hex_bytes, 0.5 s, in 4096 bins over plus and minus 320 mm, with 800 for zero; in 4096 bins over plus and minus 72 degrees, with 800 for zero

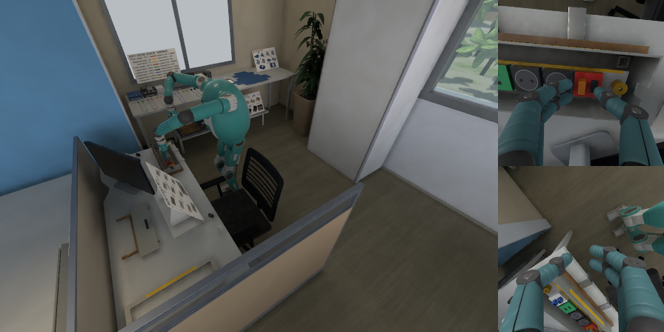R -671 925 1617, -1 100 1, 100 1 2, 25, tips 0 -22 146, 12 21 146, -12 20 146. L -650 988 1232, -1 100 1, 56 2 -83, 32, tips 0 28 147, 12 -21 146, -12 -21 146. Base. Camera 1815, -2 66 75, 100 3 0

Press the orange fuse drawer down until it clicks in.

800800800800800800CE78008008008008008008008008007F477E851800800800CBF8007DE7F1800800800800800800800800800
